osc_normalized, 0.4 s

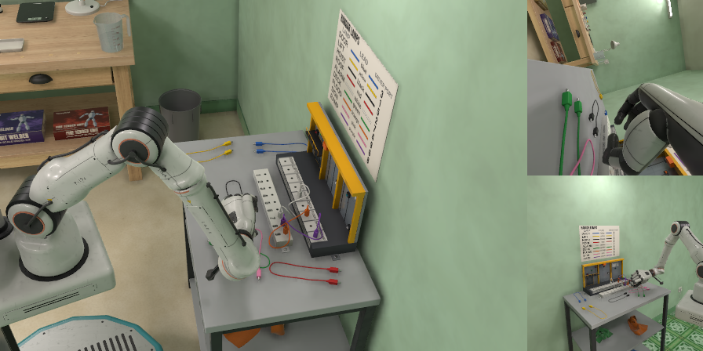R 596 -31 860, 64 42 -64, -10 88 47, 10, tips 25 44 154, 25 90 157, 9 61 105, -14 57 94, -31 56 84. Base. Camera 66 -1074 2033, 37 66 -65, 89 -45 4

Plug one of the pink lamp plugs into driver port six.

[-0.048, -0.126, -0.021, -0.189, 0.095, 0.382, 0.85, 0.000, 0.000, 0.000, 0.000, 0.000, 0.000, 0.000, 0.000, 0.000, 0.000, 0.000, 0.000, 0.000, 0.000, 0.000, 0.000, 0.000, 0.000]
